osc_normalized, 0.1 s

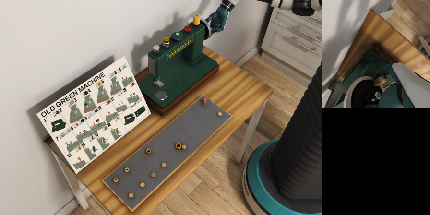R 574 -427 191, 72 70 -5, -4 -3 -100, 56, tips 15 12 125, 24 84 126, 6 83 125, -10 43 56, -22 42 51. Base. Camera 796 826 1222, -1 -61 -80, -100 1 0

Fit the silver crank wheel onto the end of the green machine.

[-0.013, -0.012, 0.001, 0.000, 0.000, 0.000, -0.33, 0.000, -0.012, 0.001, -0.003, 0.017, 0.001, 0.000, 0.009, 0.000, 0.000, 0.000, 0.000, 0.000, 0.000, 0.000, 0.000, 0.000, 0.000]
